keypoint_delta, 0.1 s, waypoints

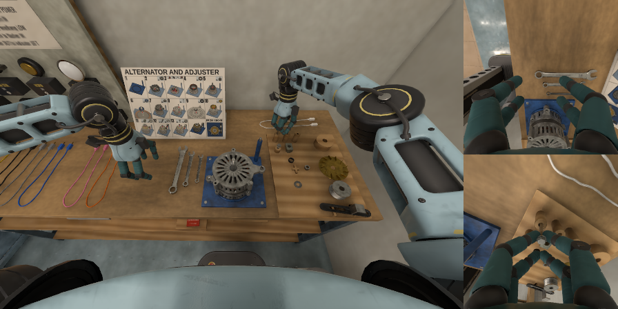R 212 484 475, 9 99 -14, 86 -1 51, 2, tips 19 -8 130, 19 10 130, -19 4 131, -19 -8 130. L -258 414 252, 0 100 0, 1 0 100, 55, tips 19 35 132, 19 -36 131, -19 -35 131, -19 35 131. Base. Head 0 54. Camera 577, 0 82 58, 100 0 0

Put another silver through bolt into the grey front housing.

R501484500503500501495500497t500504499i500493497m500494497r500506497 L500500501501500494501499503t500501500i500500500m500501500r500500500 B500500500 E500500
